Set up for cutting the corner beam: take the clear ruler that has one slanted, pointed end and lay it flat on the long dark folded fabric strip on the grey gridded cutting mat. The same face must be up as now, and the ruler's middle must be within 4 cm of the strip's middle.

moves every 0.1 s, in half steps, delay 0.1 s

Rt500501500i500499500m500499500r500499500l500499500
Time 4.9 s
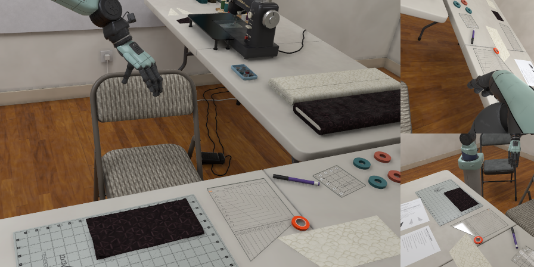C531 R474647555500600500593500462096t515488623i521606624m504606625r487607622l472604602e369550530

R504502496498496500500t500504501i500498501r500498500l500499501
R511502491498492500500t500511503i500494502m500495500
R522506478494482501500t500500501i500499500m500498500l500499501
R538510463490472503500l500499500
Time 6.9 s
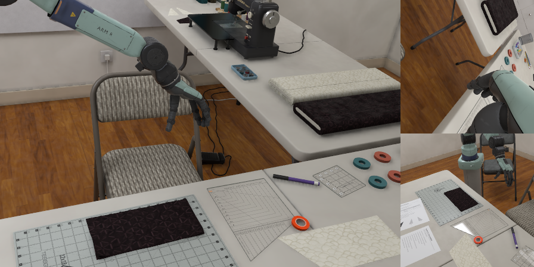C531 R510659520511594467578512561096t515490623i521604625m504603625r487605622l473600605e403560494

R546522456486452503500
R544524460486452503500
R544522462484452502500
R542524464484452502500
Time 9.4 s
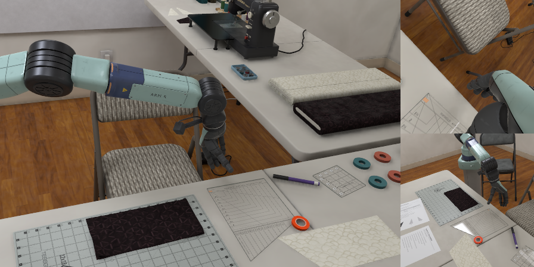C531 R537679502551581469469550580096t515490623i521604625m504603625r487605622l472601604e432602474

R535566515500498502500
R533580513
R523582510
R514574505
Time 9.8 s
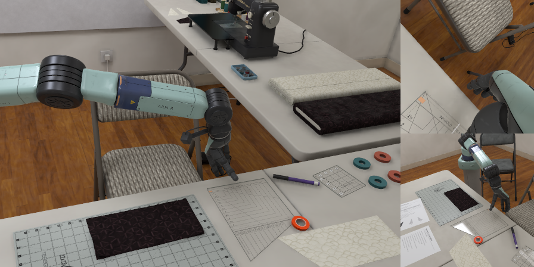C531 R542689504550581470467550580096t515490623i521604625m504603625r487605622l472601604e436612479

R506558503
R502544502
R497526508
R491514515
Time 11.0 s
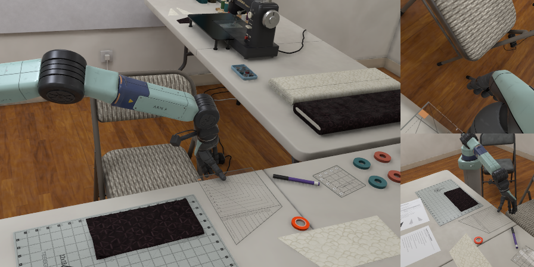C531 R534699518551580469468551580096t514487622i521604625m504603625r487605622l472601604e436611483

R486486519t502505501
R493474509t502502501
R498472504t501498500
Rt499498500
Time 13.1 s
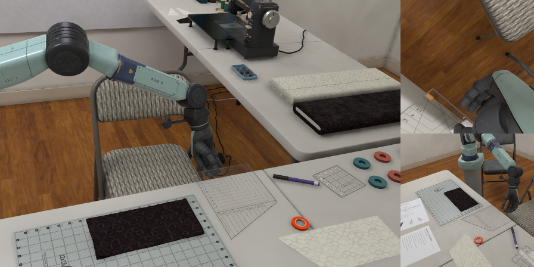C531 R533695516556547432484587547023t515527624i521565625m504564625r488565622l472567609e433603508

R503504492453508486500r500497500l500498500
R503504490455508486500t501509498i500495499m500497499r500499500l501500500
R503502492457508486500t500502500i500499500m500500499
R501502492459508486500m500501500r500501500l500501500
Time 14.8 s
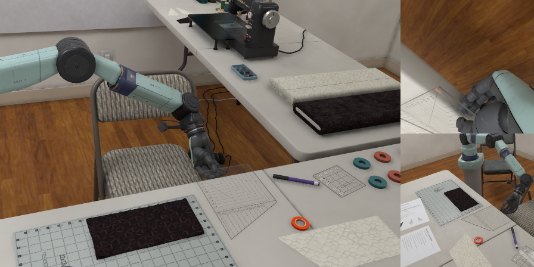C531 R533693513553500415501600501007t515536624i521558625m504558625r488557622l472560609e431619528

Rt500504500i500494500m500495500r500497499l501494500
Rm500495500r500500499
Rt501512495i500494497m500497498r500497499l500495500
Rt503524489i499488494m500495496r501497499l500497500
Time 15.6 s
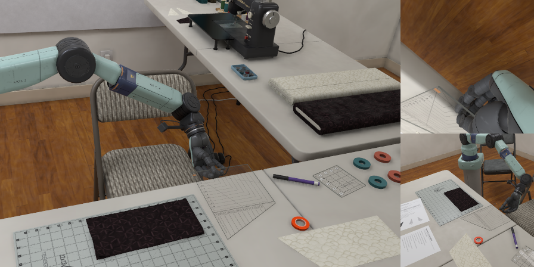C531 R533693513553500415501600500000t518540624i528551625m505553624r488553621l473551609e431620528

R500454500468500497500r501496498
R500438500464500497500i499481491
R500428500466498495500e492498517
R500438500472498495500r500499500
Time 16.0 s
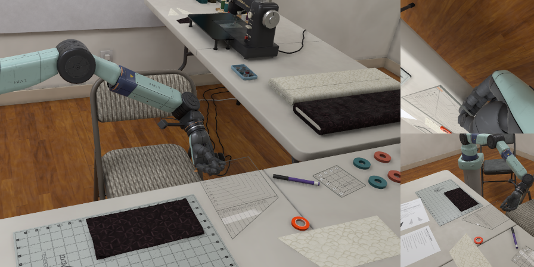C531 R533687513553487416502599486000t515541623i519554625m504552624r488551620l473549608e430622532

R500460500
hold
hold
hold
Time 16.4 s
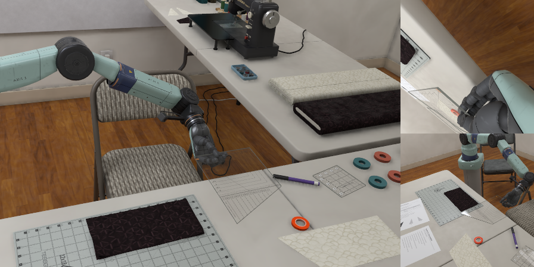C531 R533679513554476419504597475000t515540624i520554625m504552624r488551621l473549608e429620533

hold
R483500492
R461500482
R427498469m501493497
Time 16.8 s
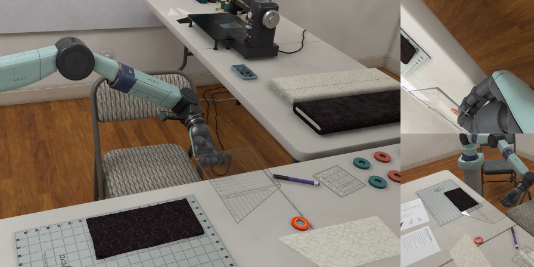C531 R533679513554476419504597474000t515540624i520554625m504552624r488551621l473549608e429620533

R400498456
R378498446
R371498442500502498500
R369498443
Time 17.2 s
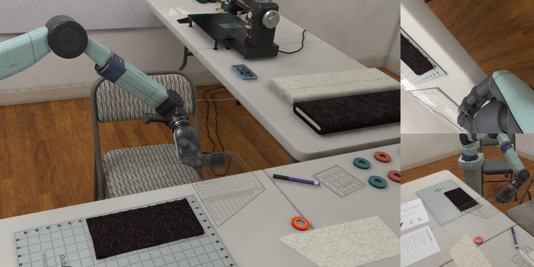C531 R519679507554476419504596474000t515540624i520554625m504553624r488551621l473549608e424604535

R367500441
R367502443
R367502441500502498500
R369506443500502498500
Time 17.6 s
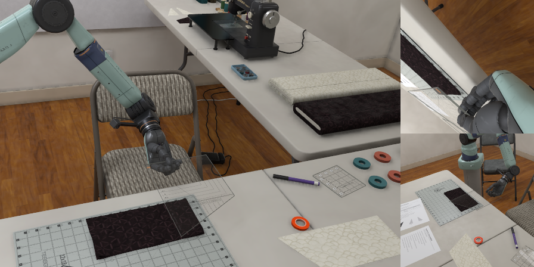C531 R497679497554476419505597474000t515540624i520553625m505553624r488551621l473549608e415589536

R373512444
R384532449
R403552459500502498500
R438560474
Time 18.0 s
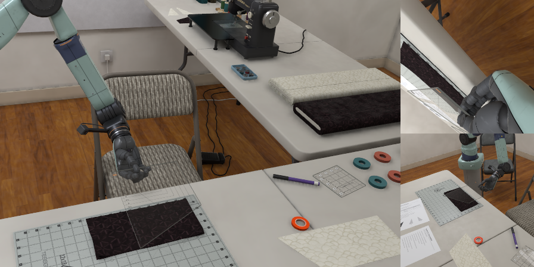C531 R476681488553476419505597475000t515540624i520553625m505553624r488551621l473549608e408581538

R467556485
R490542495
R498530500
R500516500
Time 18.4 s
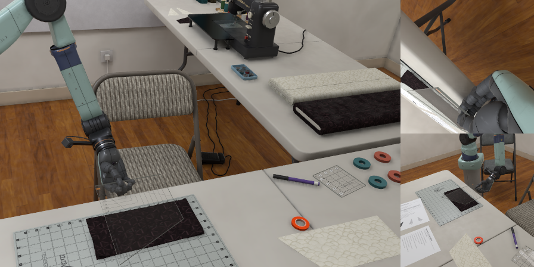C531 R468690485553476419506597475000t515540624i520553625m505553624r488551621l473549608e410586541

hold
hold
hold
R500498500506500503500t502524489i499485493m500495498
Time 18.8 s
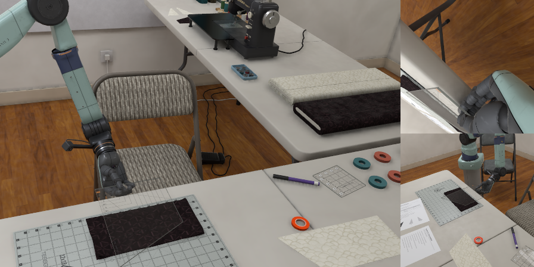C531 R468692485553476419506597475000t515540624i520553625m505553624r488551621l473549608e411588542

R500498502512500503500t501508497i500495498m500498499r500499500
R500496502520500504500t500499500i500501500m500501500r500501500l500501500
R500496500526498506500t500497500i501503500m500503500r500503500l500503500
R500494500529498507500t500496500i500505500m500505500r500504500l500505500
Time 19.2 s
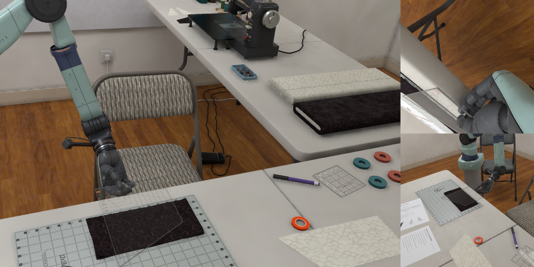C531 R468692485553482417504598482001t515538624i520554625m504553624r488552621l473550608e410585540

R500496502529498507500t500494500i500508500m500508500r500510501l499512501
R495498510524498506500i500506500m500506501r500510500l500509501
R492498521516500503500i501503500l500507500
R494496540510508503500r500502500l500504500
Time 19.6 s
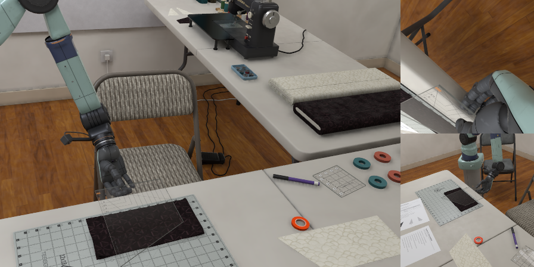C531 R468692486555497416500600497014t515532624i520562625m504561625r488562621l473560609e409577533

R501494552504516500500l500503500
R513486549502524500500
R521482534500526500500
R523482508500522500500
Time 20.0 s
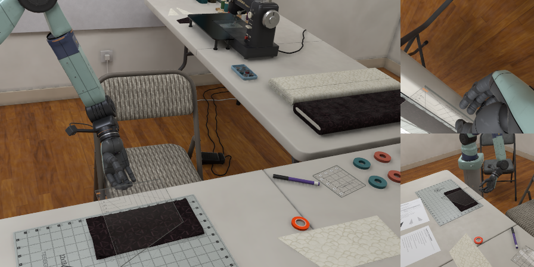C531 R468691493547500412500600500015t515532624i521562625m504562625r488563621l473564609e408576532

R521486488500516500500
R517492469
R518496461
R516500463
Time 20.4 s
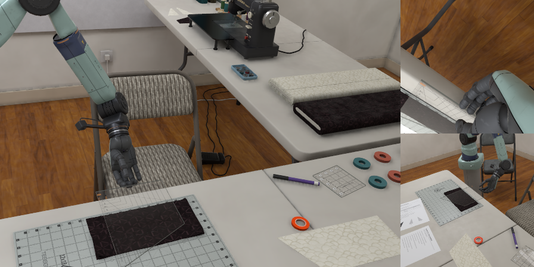C531 R471689491539500408500600500015t515532624i521562625m504562625r488563621l473564609e410577530

R513500469
R508500481i499499500
hold
hold
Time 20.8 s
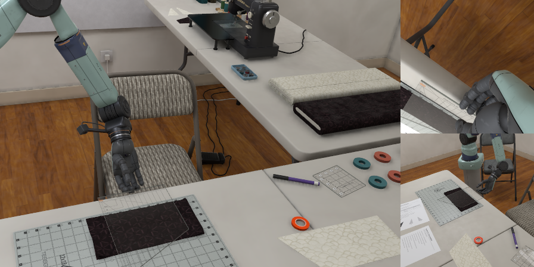C531 R473689486539500408500600500015t515532624i521562625m504562625r488563621l473564609e411577528

hold
R493496515506500503500t500494500i500507500m500507500r500506500l500507500
R485488535512500505500t500482500i500520500m500517500r500513500l500516500
R476460558521500508500t500480500i500522500m500515500r500519500l500516501
R471430572527500513500i501514500m500514500l500512500
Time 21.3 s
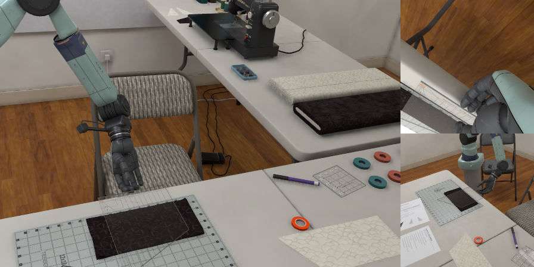C531 R472688488539503408499600502029t515525624i520569625m504569625r488569621l473571609e411576527

R471402570529500513500l500507500
R476390558527500513500
R482402539521500508500
R490424523514500505500
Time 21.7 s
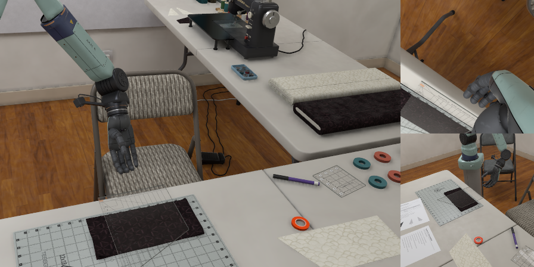C531 R468676499539519410492598517057t515511624i521583625m504583625r488583621l472585610e401562519

R495456510508502503500
hold
hold
R500498500
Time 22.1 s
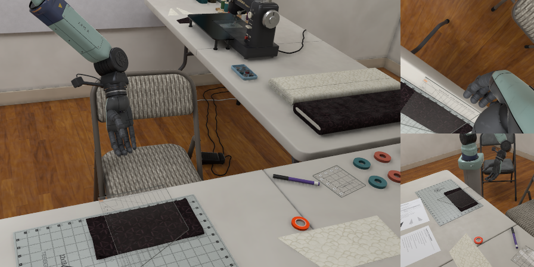C531 R466666502538526411490597524058t515510624i521583625m504583625r488583621l472585610e395556513

hold
hold
hold
hold
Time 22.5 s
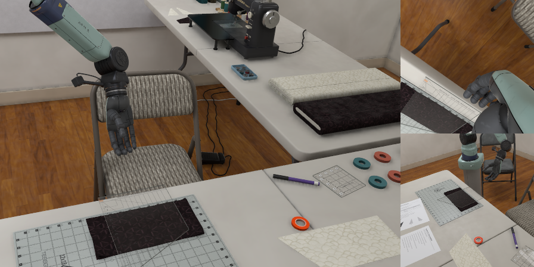C531 R466666502537526411490597524058t515510624i521583625m504583625r488583621l472585610e395556513

hold
hold
hold
hold
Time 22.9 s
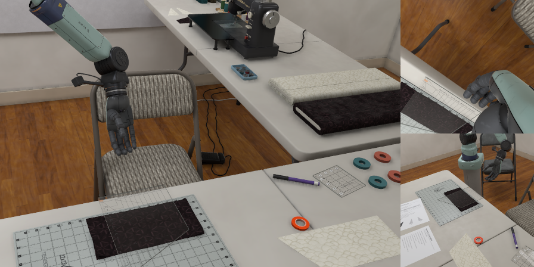C531 R466666502537526411490597524058t515510624i521583625m504583625r488583621l472585610e395556513

done
